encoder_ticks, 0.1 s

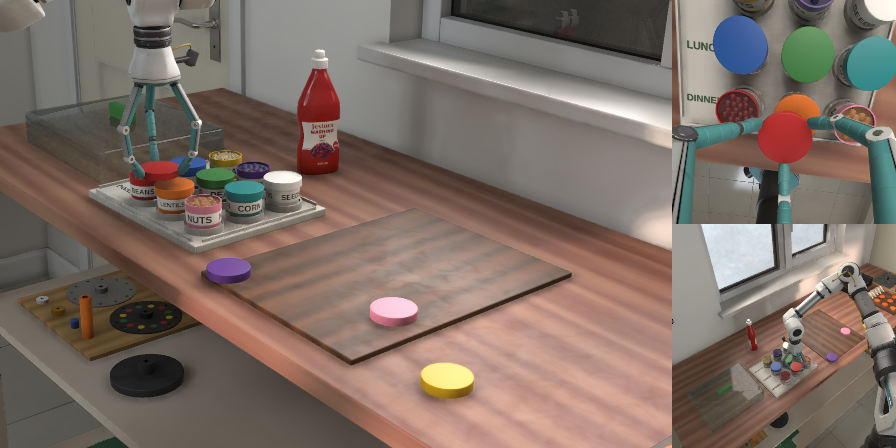R joints -31 125 6 111 -69 55 1, 416 -367 1031, -1 -1 -100, -91 -41 1, 61, tips 0 -36 199, 33 19 199, -32 19 199. Torso joints 459. Base. Camera -1226 -798 1603, 93 8 -37, 9 -100 2
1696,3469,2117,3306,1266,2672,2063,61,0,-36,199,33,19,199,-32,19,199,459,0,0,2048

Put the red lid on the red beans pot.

1599,3532,2207,3253,1310,2654,2029,46,0,-28,198,22,13,197,-22,13,197,459,0,0,2048
